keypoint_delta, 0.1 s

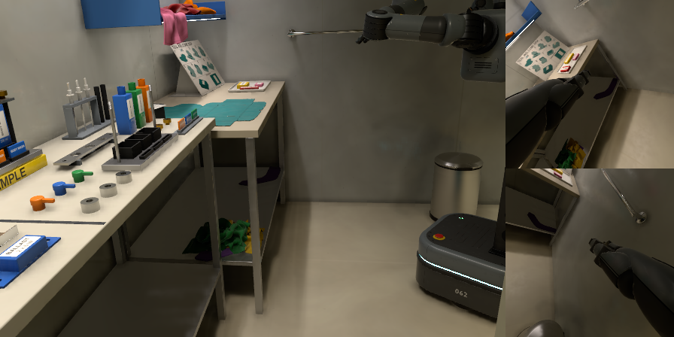R 999 182 2234, 0 100 0, -70 0 71, 28, tips 58 103 74, 33 142 96, 6 152 102, -22 144 97. L 555 156 1962, 0 100 0, 70 0 -71, 27, tips 58 -103 74, 33 -140 100, 6 -153 102, -22 -144 98. Base. Camera 1187, -2 33 94, 100 5 0

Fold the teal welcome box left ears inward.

R498499499504500497498500503t500501500i500501500m500500500r500499501 L500499497502500498496500504t500500500i500498497m500500500r500500500 B503500494
